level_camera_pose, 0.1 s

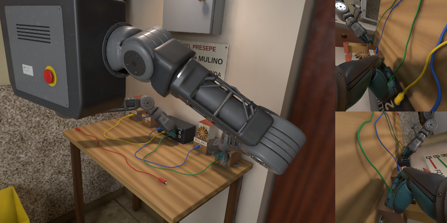R 262 514 933, 46 77 45, -70 0 72, 2, tips 21 34 107, 19 57 107, 7 45 62, -10 43 56. L 50 515 1152, 36 75 55, -70 -17 69, 2, tips 20 -35 107, 18 -58 109, 7 -45 63, -10 -44 55. Base. Camera 1308, 2 32 95, 100 -6 0
R565629483546577545430500572002t500500500i500500500m500500500r500500500 L512629538536575555430483569002t500500500i500500500m500500500r500500500 B500500500

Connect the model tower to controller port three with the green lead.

R566628483546576545431500572007t500496501i500504499 L513628539536575556430483569006t500504500i500496500
